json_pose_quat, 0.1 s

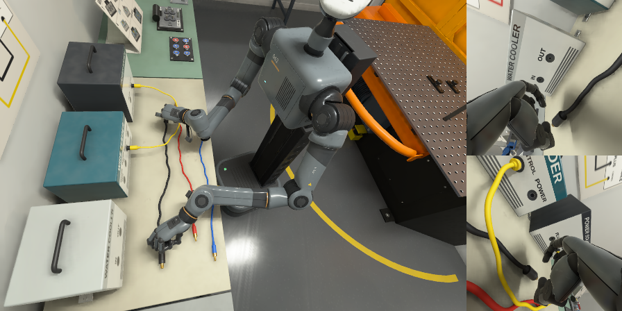R 498 -206 876, -5 -58 -81, 82 -48 30, 17, tips 17 23 107, 26 70 109, 6 44 75, -13 40 67. L 659 343 880, 27 52 -81, -95 4 -29, 16, tips 17 -24 108, 26 -69 109, 6 -44 75, -13 -40 67. Base. Camera 619 465 1719, -34 -39 -86, -90 39 18
{"right": {"position": [0.498, -0.206, 0.876], "rotation": [0.259, 0.845, 0.438, -0.163], "gripper": 0.017, "thumb": [0.017, 0.023, 0.107], "index": [0.026, 0.070, 0.109], "middle": [0.006, 0.044, 0.075], "ring": [-0.013, 0.040, 0.067]}, "left": {"position": [0.659, 0.343, 0.880], "rotation": [0.297, -0.686, 0.658, 0.086], "gripper": 0.016, "thumb": [0.017, -0.024, 0.108], "index": [0.026, -0.069, 0.109], "middle": [0.006, -0.044, 0.075], "ring": [-0.013, -0.040, 0.067]}, "base": [0.000, 0.000, 0.000]}

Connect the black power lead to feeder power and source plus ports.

{"right": {"position": [0.499, -0.206, 0.874]}, "left": {"position": [0.661, 0.342, 0.878], "rotation": [0.297, -0.689, 0.655, 0.087], "thumb": [0.017, -0.023, 0.108], "index": [0.026, -0.068, 0.109], "ring": [-0.014, -0.040, 0.066]}}
